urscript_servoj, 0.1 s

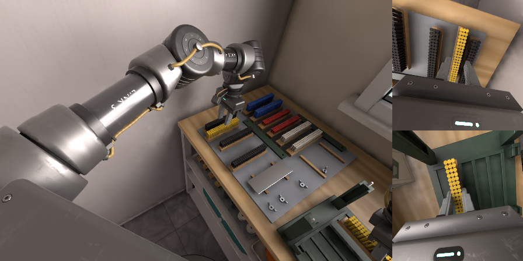R joints 108 39 -136 124 -70 3 121, 366 -369 83, -22 -24 -95, -73 68 0, 20. L joints 96 -7 -136 41 -67 39 106, 650 125 96, -8 6 -99, 59 81 0, 33. Torso joints 738. Base. Camera 122 29 631, 61 25 -76, 38 -93 0
servoj([1.8764, 0.6765, -2.3707, 2.1703, -1.2170, 0.0536, 2.1150]) # right
rq_move(209) # right
servoj([1.6718, -0.1237, -2.3705, 0.7206, -1.1685, 0.6844, 1.8513]) # left
rq_move(179) # left
set_torso([0.738])
set_base([0.000, 0.000, 0.0000])

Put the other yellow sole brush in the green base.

servoj([1.8090, 0.6887, -2.3325, 2.1441, -1.2368, 0.0122, 2.1027]) # right
rq_move(255) # right
servoj([1.6685, -0.1225, -2.3701, 0.7205, -1.1666, 0.6822, 1.8518]) # left
set_torso([0.740])
set_base([0.000, 0.000, -0.0001])
